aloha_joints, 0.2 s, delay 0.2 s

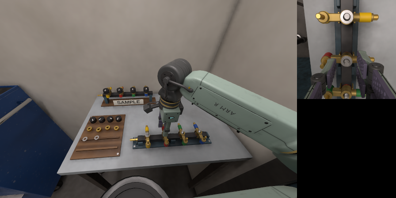R joints 110 106 -56 135 -54 100 -43, 447 -162 104, 0 0 -100, 97 -23 0, 33. Torso joints 586. Base. Camera 237 -26 467, 73 -23 -64, -30 -95 0
[1.920, 1.851, -0.986, 2.352, -0.950, 1.749, -0.759, 0.27, 0.586, 0.000, 0.000, 0.000]

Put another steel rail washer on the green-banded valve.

[1.711, 1.941, -0.969, 2.369, -0.883, 1.674, -0.522, 0.24, 0.586, 0.000, 0.000, 0.000]
